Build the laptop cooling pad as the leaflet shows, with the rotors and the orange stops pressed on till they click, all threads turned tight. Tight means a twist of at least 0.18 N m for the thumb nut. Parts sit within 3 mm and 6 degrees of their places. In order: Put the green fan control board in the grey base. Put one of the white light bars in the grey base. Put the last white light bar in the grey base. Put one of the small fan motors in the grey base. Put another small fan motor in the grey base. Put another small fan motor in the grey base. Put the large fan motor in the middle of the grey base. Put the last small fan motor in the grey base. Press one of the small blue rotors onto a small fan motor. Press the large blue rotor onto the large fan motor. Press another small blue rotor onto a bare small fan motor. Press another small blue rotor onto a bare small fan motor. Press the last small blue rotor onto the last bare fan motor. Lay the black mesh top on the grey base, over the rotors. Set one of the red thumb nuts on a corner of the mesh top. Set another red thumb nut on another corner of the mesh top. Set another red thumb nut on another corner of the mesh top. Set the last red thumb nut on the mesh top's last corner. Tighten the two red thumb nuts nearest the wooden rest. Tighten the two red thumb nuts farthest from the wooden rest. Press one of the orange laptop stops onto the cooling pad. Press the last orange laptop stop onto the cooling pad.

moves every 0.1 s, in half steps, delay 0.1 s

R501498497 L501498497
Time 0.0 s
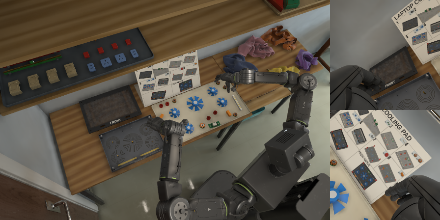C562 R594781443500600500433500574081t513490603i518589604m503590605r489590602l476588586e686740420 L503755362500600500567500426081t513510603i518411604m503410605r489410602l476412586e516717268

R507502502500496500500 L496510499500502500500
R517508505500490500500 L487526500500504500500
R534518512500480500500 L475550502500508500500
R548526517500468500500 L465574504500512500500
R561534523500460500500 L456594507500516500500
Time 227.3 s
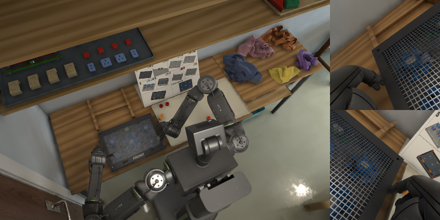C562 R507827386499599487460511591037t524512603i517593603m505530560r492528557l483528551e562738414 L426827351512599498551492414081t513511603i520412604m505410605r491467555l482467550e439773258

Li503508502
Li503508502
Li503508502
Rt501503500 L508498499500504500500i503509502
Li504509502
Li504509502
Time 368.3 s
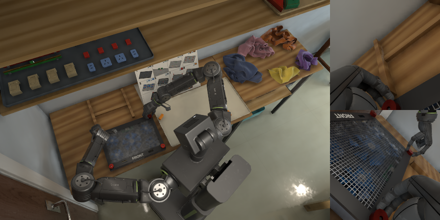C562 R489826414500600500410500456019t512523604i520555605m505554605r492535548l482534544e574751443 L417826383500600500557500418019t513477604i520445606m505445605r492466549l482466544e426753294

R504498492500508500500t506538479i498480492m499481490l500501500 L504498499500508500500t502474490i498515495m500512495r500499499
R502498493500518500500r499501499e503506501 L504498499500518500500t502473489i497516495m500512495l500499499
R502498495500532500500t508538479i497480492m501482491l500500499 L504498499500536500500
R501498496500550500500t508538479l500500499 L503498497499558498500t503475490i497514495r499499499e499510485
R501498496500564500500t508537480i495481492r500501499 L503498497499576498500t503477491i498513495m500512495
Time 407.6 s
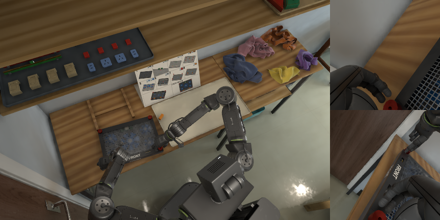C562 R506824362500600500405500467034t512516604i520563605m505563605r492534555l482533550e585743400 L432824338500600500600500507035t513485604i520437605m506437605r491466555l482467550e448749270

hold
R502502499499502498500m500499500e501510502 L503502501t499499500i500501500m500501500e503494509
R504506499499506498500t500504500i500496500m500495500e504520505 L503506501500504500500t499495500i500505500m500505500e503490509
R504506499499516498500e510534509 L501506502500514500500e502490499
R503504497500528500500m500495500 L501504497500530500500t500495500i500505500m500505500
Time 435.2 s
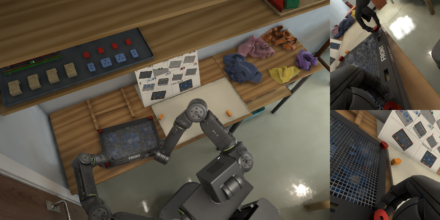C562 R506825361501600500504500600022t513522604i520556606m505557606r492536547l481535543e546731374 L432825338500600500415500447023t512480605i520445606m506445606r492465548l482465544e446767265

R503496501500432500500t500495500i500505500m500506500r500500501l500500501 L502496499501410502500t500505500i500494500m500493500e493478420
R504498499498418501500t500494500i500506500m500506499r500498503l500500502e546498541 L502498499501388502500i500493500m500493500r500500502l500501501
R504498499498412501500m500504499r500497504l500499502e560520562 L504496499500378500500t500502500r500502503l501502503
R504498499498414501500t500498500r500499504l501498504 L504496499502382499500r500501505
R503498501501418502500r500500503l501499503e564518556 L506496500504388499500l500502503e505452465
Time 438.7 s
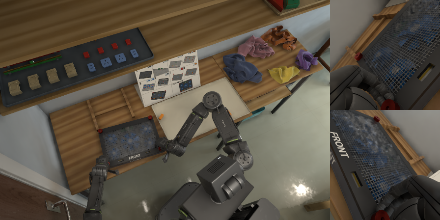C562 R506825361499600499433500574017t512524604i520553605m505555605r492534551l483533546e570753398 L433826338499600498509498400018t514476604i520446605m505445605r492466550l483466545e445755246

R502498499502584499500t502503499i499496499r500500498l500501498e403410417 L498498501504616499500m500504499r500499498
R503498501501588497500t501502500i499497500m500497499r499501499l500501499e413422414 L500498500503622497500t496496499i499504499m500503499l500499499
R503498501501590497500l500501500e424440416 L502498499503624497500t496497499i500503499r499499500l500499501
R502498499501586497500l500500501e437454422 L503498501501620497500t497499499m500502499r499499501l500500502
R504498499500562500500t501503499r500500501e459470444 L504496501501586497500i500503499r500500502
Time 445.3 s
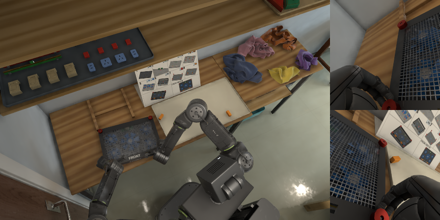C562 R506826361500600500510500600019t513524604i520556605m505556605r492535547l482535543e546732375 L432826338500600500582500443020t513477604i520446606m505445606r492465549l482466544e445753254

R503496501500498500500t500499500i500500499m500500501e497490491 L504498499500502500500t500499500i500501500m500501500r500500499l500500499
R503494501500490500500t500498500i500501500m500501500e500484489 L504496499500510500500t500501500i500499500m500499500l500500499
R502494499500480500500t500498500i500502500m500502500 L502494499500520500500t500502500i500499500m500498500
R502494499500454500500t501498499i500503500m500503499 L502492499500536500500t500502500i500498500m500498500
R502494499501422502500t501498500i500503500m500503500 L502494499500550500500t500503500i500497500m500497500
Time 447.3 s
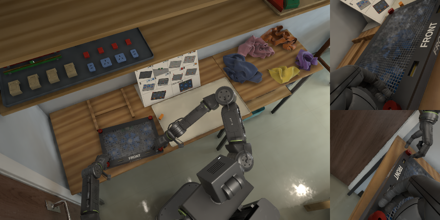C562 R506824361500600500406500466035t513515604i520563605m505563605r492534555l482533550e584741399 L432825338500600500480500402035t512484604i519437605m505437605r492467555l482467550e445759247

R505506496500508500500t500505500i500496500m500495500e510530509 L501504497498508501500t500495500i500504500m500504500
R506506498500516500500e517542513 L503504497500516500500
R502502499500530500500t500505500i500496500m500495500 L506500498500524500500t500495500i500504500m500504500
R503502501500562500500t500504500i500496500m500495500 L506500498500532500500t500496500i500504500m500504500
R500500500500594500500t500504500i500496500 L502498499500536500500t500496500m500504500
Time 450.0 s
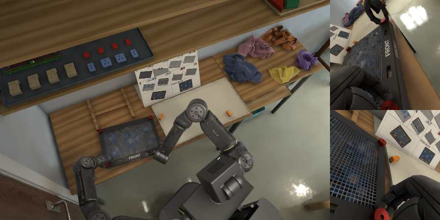C562 R506826362500600500510500599018t512525604i520556605m505555605r491536547l482535543e546732375 L432825337500600500423500436017t513475604i519446605m505444605r492464547l482465543e445766260

Rt503517495 Lt498487496i500504499m500507498
Rt501509498i500495499m500496499 Lt499493498i500502499m500504499
R502494499500498500500t499500500i500501500m500501500e499488490 L502498499500498500500t500499500i499500500m500501500
R502494499500490500500t500499500m500501500e500482487 L502496499500490500500t500501500i500499500m500499500
R504492499500480500500t500499500i500502500m500502500 L502494499500480500500t500501500i500498500m500498500
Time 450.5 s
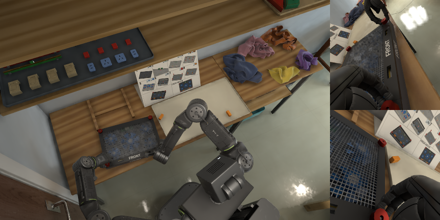C562 R506825362500600500510500600021t512523604i520557605m504556606r491536547l482535543e546732375 L432825337500600500424500435019t514476604i519445605m505443605r492464547l482465543e445766260

R502492499501454502500t500499500i500502500m500502500 L502492499500472500500t500502500i500498500m500498500
R503494501501422502500t500498500i500503500m500503500 L502494499500466500500t500502500i500497500m500497500
R504498501500392500500t500494500i500505500m500506499r500499503l500499503e560500555 L504496501500464500500t499507500i500493500m500495499r500500502l500500502
R504498499500378500500t500494500e579512574 L504498499500464500500m500496500r500501503l500501503
R505500496500374500500m501503500r500498506l501498505e601538594 L504498501500464500500r500502506l500502505
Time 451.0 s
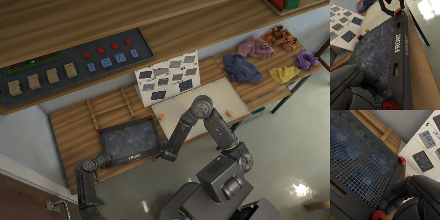C562 R506824362500600500462500592030t512519604i520562605m504561605r491536548l482534544e551728377 L432825337500600500439500420030t513481604i520439605m505438605r492465548l482465544e445765255

R504500499499372503500r500500503l500500503e625564604 L502498499500464500500r500501505
R504500499499372503500r500501503l500500503e639584602 L502498499500464500500t500501500r500500503l500500503
R505498502499372503500r500500502e637586582 L502498499500464500500r500500502l500500501
R505498502501374502500t501499500l501499502e615568555 L502498499500466500500l500500501
R503498503499378503500l501500501e578538530 L502498499500466500500r500500502
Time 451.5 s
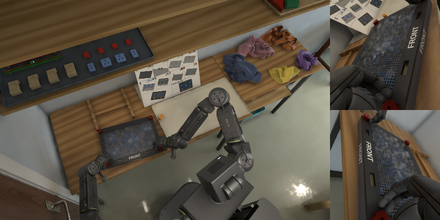C562 R506825361502600500403502524034t512516604i520563605m505563606r491535554l482533549e575739396 L432825337500600500463500407035t513484604i520437605m505437605r492466554l482467548e445763249

R501498502498394505500r500499501l501500501e534500507 L502498499500472500500l501500501
R497496503498432505500 L502498499500482500500l501500501
hold
R498496501499492503500r500500501
hold
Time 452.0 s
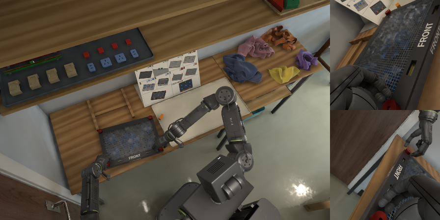C562 R506824362500600500406500467035t513516604i520563605m505563606r492534555l482533550e584741399 L432825337500600499477499403035t513484604i520437605m505437605r492466555l482467550e445760247

hold
hold
hold
R501502497
hold
hold
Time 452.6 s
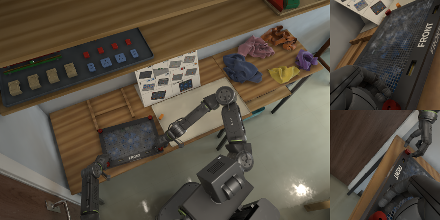C562 R506825362500600500405500467035t513516604i520563605m505563606r492534556l482533550e584741399 L432825337500600499477499403035t513484604i520437605m505437605r492466555l482467550e445760247

R501500497
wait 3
R504502501t500504500i500496500m500495500 L502500499t500496500i500503501m500505500
R504504501500504500500t500505500i500495500m500494500e509522507 L503504501503504501500t500495500i500509501
R503504501500514500500i500495500m500494500e515538512 L503504501503514501500i500504500m500505500
R502502499500528500500t500504500i500495500m500495500 L504502499503524501500t500496500i500506500m500505500
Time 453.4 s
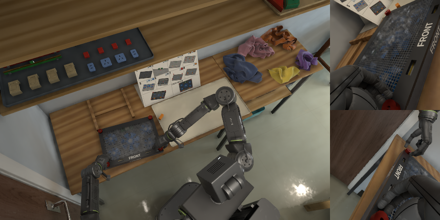C562 R506825362500600500405500469027t513519604i520559605m505558606r492534556l482533550e585742399 L432825337500600500476500403026t513480604i520442606m505441605r492466555l482467550e445761247

R503502501502560499500t500504500i500496500 L504500499500532500500t500496500
R502500499500594500500t499500500i500499500m500498499 L504498499500536500500t500497499i500503499m500502499
R501498502501618502500t500508498i499497499m500494497r500500499l500500499e467560503 L502498499500536500500t501487496i499508497m500507497r500500498l500500499
R501498502501628504500t502518494i499492497m499488495r500500497l500500498e428530489 L504498499500536500500t502479493i498511496m500511495l500500498
R500496500501630504500t503525490i498487496m499484494e392482470 L502498499500536500500t502478492i498512496m500512495r500500497
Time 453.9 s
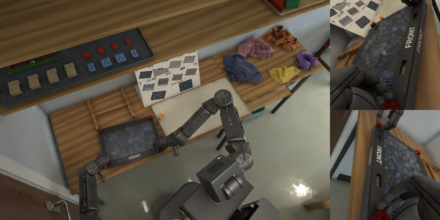C562 R506826362502600499403502524020t513523604i520556605m506557605r492534555l482533550e585755402 L432826337500600500454500411019t513476604i520445605m505444605r492466554l482467549e445764250

R501496497503628501500t503525489i498487495m499486494r500500498l500500498e364440446 L502498499500536500500t501482494i499510497m500510496l501500498
R501496497503628501500t503526489i498486495m499485494r500500498l501500498e353402418 L502498499500536500500m499509497r500500498l501500498
R502496499504628499500t503524491i499487496r500500498e357388395 L502498499500536500500t500484495i499508498m499508497r500500498
R503496501504630499500t503521492i499488496m500487495r500500498l500500498e371398380 L504498499500536500500t500485495i499507498m499507497r500500498l500500498
R503496501504622499500t503518494i499490497m501489496r500500498l500500498e395420382 L504498499500534500500t499488496i499506498m500506497r499500498l500500498
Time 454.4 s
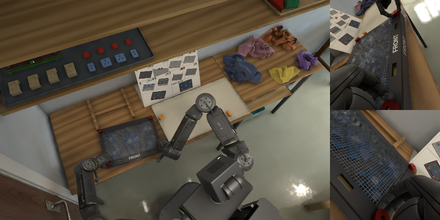C562 R506826362500600499462501593017t511525604i520555605m504555605r492534551l483533547e559743391 L432826337500600500432501427018t514476604i520446605m505445605r492466551l483467546e445766256

R502496499504588499500t503514496i498493498m501492497r500500498e432450416 L504498499501524502500r499500498
R502496499502548499500t502510498i498495499m500494498r500500498l500501498 Lt500491497i499505499m501505498r500500498l500500498
Rt502507498i499496499m500495498r500501498 Lt500490497r500499498l500499499
Rt502504499i499497500m500496499 Lt500488496m500506498l500499499
Rt501502499i500498499m500497499r500501500 Lt501486496i499506498
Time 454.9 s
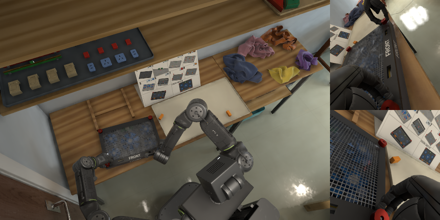C562 R506826362500600500510500600019t512524604i520555605m505555606r492534548l482534544e546732376 L432826337500600501423500436019t513476604i520446605m506444605r492466548l482466544e445767259

Rt501504499i499497499m500496499l500500501 Lt501484496i499508498m499508498r500499499l500499499
Rt501505499
Rt502509498i499495499m500494498 Lr500499499
Rt502513497i499493498m499492497r500501499l500501499 L504498501t500487496i499506498
Lt500490497i499505499m501506498
Rt502512497i499493498 Lt500492498i499504499m501504499
Rt502510497 Lt500493498i500503499
Rt502509498i499494499m500494498r499501499l500500499 Lt500494499i500502500m500503499
Rt502508498 Lt500495499i500501500m500502499r500500501l500500501
Rt502507498i499495499 Lr500500502
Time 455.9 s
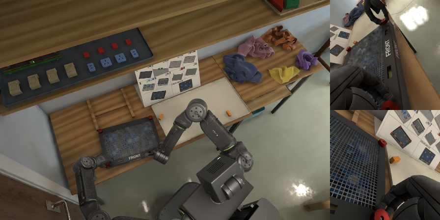C562 R506826362500600500510500600019t512524604i520555605m505555606r491536547l481535543e546732375 L433825337500600501423500436020t512478604i520446606m505445605r492464547l482465543e445767259

R504496499500498500500t501504499i500497499m500497499e498494494 Lt500497500m500501500r500500501
Rt500501500i500500499m500499500r501500500l500500501e499488490 L502496499500498500500t500499500i500500499m500501500r500500499l500500499
R502494499500490500500t500499500i500501500m500501500 L504494499500490500500t500501500i500499500m500499500
R502494499500480500500t500499500i500501500m500502500 L504492499500480500500t500501500i500498500m500498500e497490491
R503492501500454500500t500498500i500502500m500502499 L502492499500472500500t500502500i500497500m500497500
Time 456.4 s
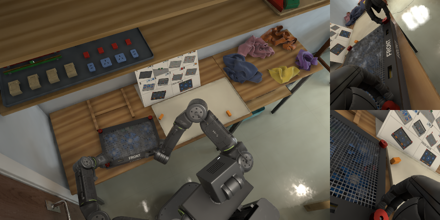C562 R506825362500600500506500600022t512522604i520557605m505556606r492537547l481535543e546731374 L433825337500600501425500434022t512479605i520445605m505444606r492465547l481465542e445767259

R503496501500422500500t500497500i500503500m500503500 L503494501500466500500t500503500i500497500m500497500
R504498501500394500500t500494500i500506500m500507499r499500502l501499502e559498554 L503498501500464500500t500506500i500493500m500494500r500501503l500500501
R504498499500380500500m500505500r500498505e577508568 L502498499500464500500t500504500l501502504
R504498499498374501500i500503500r500497504l501498504e604534591 L504498499500466500500r500501506l500501503
R503498497499372503500r500498504l500500503e625562603 L504496499500466500500l501501505
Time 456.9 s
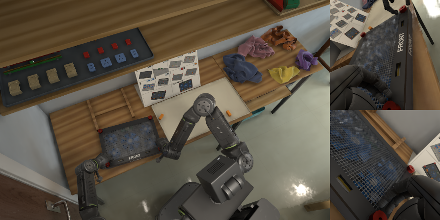C562 R506825362501600500445500583034t512517604i520563605m505563606r492535550l482534545e554729381 L433825337500600500444500417034t512484605i520438605m505437606r492466550l482466545e445764254

R504500499499372503500r500500503e639584602 L502498499500464500500
R505500502499372503500r500501503l500500501e637586582 L502498499500464500500r500500502l500501503
R506500504499372503500r500500502l500500501e617568557 L503498501500464500500
R505500502499370503500e567512521 L502498499500466500500r500500502l500500501
R501496502498394505500l500500501 L502496499502472499500
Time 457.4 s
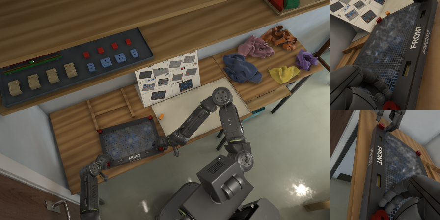C562 R506825361503600500400503504035t512516604i520563605m505563606r492534555l482534548e580742398 L433825338500600500467500406035t512484605i520437605m505436606r492466554l482467549e445762248

R496494501498436507500r500500501l501499501
hold
hold
R501498502
hold
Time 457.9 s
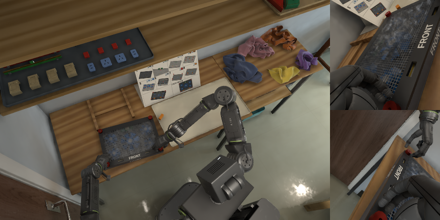C562 R506825362500600500406500467035t512516604i520563605m505563606r492534556l482533550e582737397 L433824337500600501476501403035t512484605i520437605m505436606r492466556l482467550e445760247

hold
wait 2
L502500499
hold
L499500498498498501500
hold
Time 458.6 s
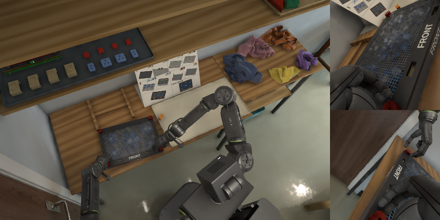C562 R506825362500600500406500467035t512516604i520563605m505563606r492534556l482533550e582737397 L433825337500600501476501403035t512484605i520437605m505436606r492466556l482467550e445760247

L502498499
hold
hold
R504502499500502500500t501502500i500497500m500496499e504512505 L502502499501504502500t500497500i500503500m500504500
R503506497498504501500t501504500i500495500m500494499e508526510 L502506499503508501500t500494500i500505500m500506500
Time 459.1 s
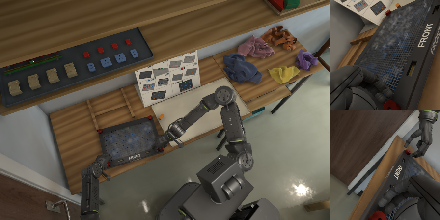C562 R506825362500600500406500467035t512516604i520563605m505563606r492534556l482533550e582737397 L433825337500600500477500403035t512484605i520437605m505436606r492466556l482467550e445760247

R503506497498514501500t500504500i500495500e516542516 L502504499502516499500i500505500m500506500
R502504499500528500500t500504500i500495500m500495500 L502502499500526500500t500495500i500505500m500506500
R502502499501558497500t500504500i500496500 L502500499500536500500t501496499i499502500m500503499
R503500501502586499500 L504498499500542500500t502484495i499508498m499509496r500500498l500500499
R501498502501606502500t500503499 L504498499500546500500t502478492i498511497m499512495l500500498
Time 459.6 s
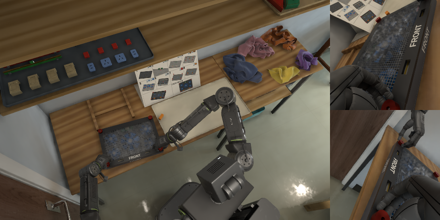C562 R506826361501600500401501488022t513522604i520556605m505557605r492534556l482533550e585746400 L432826338500600500461500408021t513477604i520443605m505443606r492466556l482467550e445762249

R501496502501614504500t501514496i499493498m500492497r500500498l500500499e450546496 L504498499500546500500t501480493m500511496r500500497l501500498
R500496500501616504500t503526490i498486495m500487494l500500498e418510482 L504498499500548500500i499510497l501500498
R501498497501614502500t504529487i498485494m500486493r500500497e392472464 L504498499500548500500m500511496r500500498l501500498
R501496497503614501500t505529488i498485495m499485494l500500498e377440445 L502498499500548500500t500484495i499507498m500509497r500500498l500500498
R501496497502614499500t505526489i498487495m499486494r500500498l501500498e368412419 L502498499500546500500t500486496i499506498m500508497r500500498l500500498
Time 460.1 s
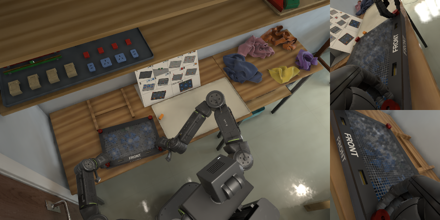C562 R506826362500600498424501565017t511525603i520553605m506555605r492534553l482533548e575753399 L433826337500600501432501427018t513475604i520446605m504445605r492466552l483467546e445766255

R502496499504616499500t505523491i497488496m499487495r500500498e372402401 L504498499500546500500r500500498l500500498
R502496499504610499500t504517494i498491497m500490496r500500498l500500498e390414397 L504498499500544500500t499490497i499504499m501506498r499500498
R502496499504580499500t504512496i498493498m500492497r500500498e426444422 L504498499500532500500t499491497m501505498r499500498l500499499
Rt503509498i499494499m501494498r500500498l500500498 Lt499492498i499503499r500499498l500499499
Rt503507499i499495499m500495499r500500498l500501498
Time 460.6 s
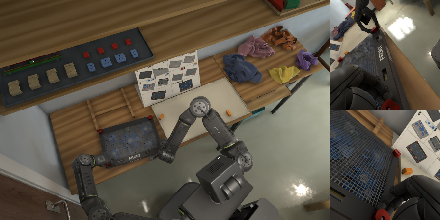C562 R506826362500600500487500599018t512524604i520554605m505556605r492534550l482533545e551736382 L432826337501600501413501450019t513476604i520445605m505444605r491466549l482466544e446767264

Rt502507499r500501498 Lt499490498i499504499r500499499l500499499
Rt502505499i499496499m500496499 Lt499488497m500506498
Rt501502499i499498499m500497499r499501500l500501500 Lt500487496i499505499m500507498r500499499
Rt501501500i500499500m500498500 Lt500494498i500502499m500504499
R504496499500498500500t499500500i500499500m500499500r500499500l500499500e501488496 L502496499501498502500t500501500i500500499m500501500r500501500
R504496499500490500500t500499500i500501500m500501500l500499500e500478489 L502494499501490502500i500499500m500499500r500501501
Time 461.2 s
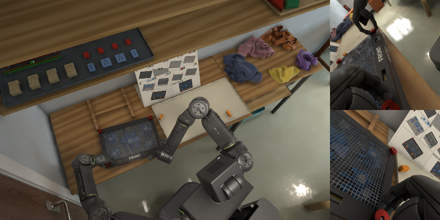C562 R506826362500600500490500599020t513523604i520555606m505556606r491535548l482535543e549735380 L433826337501600501413501451020t513477604i520445605m506444605r492464547l482465543e446768265

R504494499500480500500t500499500i500501500m500501500e504472488 L502492499500480500500t500502500i500498500m500498500
R504494499500456500500t500498500i500502500m500502500 L504492499498454501500t500502500i500498500m500498499
R503494501500428500500t500497500i500502500m500503500 L502496499498420501500t500503500i500497500m500497499e495482430
R503496501500404500500t500494500i500507499m500506499r500500502l500500502e559490543 L504496499500392500500t500505500i500495500m500495500r500500502l500500502
R504498499498392501500m500504499r500501504e583512566 L504496499503376501500t500505500l500501503
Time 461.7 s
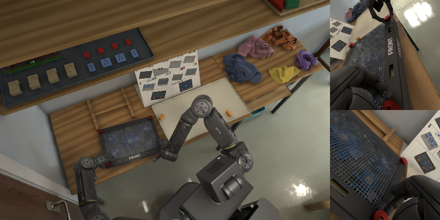C562 R506825362500600500461500592026t513520604i520558606m505560606r492534548l482534543e552730379 L432825337499600499433499426027t513480604i520441605m506440605r492465548l482465543e445766259

R506498498498392501500i500504500r500500504e601540583 L504496499503376501500r500501505l501503503
R504500501499396503500r500499503l501499504e610560584 L504496501504382501500i500498500r500501503l500501504
R503498503499402503500t500499500r500499502e608566572 L507496502504390499500e508458480
R503500501499404503500r500500502e603562557 L507496502504394499500r500500502l500500502e500488487
R503500501501404502500l500500502e589552543 L504496501502390499500l500500501
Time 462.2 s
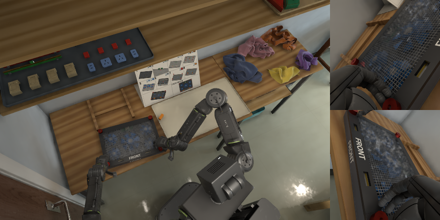C562 R506825361501600500408501540034t513516604i520563606m505563605r492533553l482533548e571737394 L433825337500600498513498401035t513484604i520437605m506437605r492466553l482467548e445756246

R503500501501398502500e569532527 L501496502503384501500l500500501
R503500501498394501500r500500501e537498508 L499494503503378503500r500500502l500500501
R501496502497416503500 L499496503504402505500
R497494503498452505500 L501496502501440504500
hold
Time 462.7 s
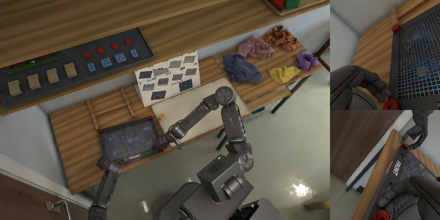C562 R506825361501600500404501471035t513516604i520563606m505563605r492533555l482533550e583741399 L433825337500600500579500439035t513484604i520437605m506437605r492467556l482467550e445757250

hold
hold
L502500499500500500500
Rt500503500i500495500m500496500 Lt500497500i500503500m500504500
R501504497t500504500i500494500m500495500 L502504499500502500500t500496500i500504500m500505500
R501506497498506501500t500504500i500494500m500495500e510530511 L504506499500506500500t500496501m500505500
